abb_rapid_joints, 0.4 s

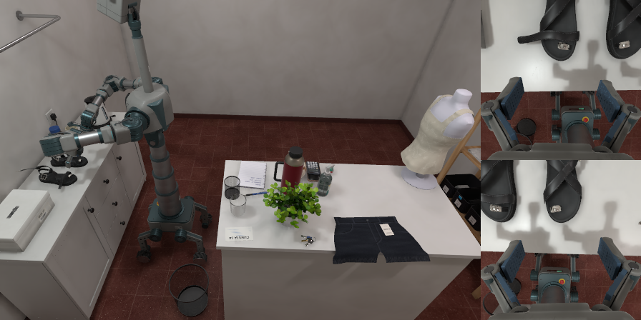R joints 84 25 -102 108 -125 75 -94, 496 -40 972, 41 2 -91, 7 -100 1, 96. L joints 98 35 -120 115 -123 61 -90, 488 132 968, 40 -2 -92, -5 -100 0, 96. Torso joints 460. Base. Camera -542 1432 2128, 1 -76 -65, -100 -3 2
T_ROB_R: MoveAbsJ [84.1,24.9,-102.1,107.6,-125.1,75.3,-93.7], vmax, fine, tool0;
T_ROB_R: g_MoveTo 96.0;
T_ROB_L: MoveAbsJ [97.7,35.5,-120.0,115.5,-122.6,61.3,-90.4], vmax, fine, tool0;
T_ROB_L: g_MoveTo 95.5;
Set_torso [459.6];
Set_base [0.0,0.0,0.0];

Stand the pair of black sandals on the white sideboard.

Stop;
